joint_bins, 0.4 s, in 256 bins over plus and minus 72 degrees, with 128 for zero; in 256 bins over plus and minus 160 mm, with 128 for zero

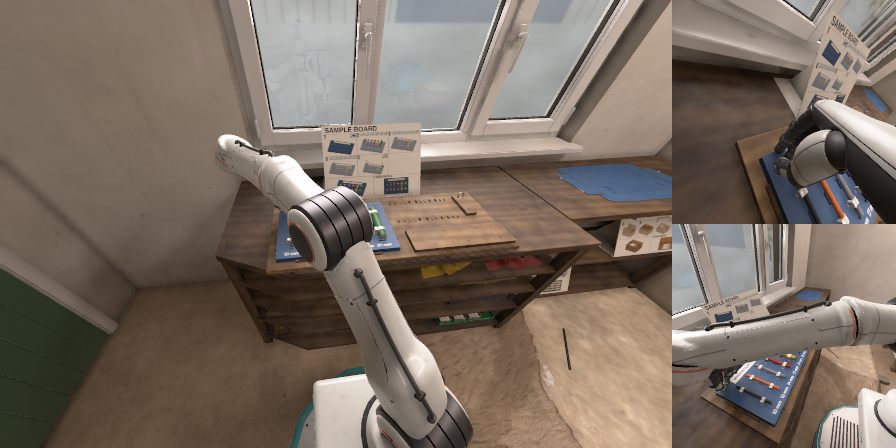R joints -32 35 65 -65 92 64, 713 255 62, 1 0 -100, 63 -78 0, 5, tips 20 55 175, 30 84 178, 6 77 175, -14 57 94, -31 56 84. Torso joints 284. Base. Head -7 42. Camera 25 147 577, 74 -9 -67, -12 -99 0

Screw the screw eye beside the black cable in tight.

128 139 110 118 154 129 0 128 128 128 128 128 128 127 129 129 128 128 128 128 128 128 128 128 128 128 128 128
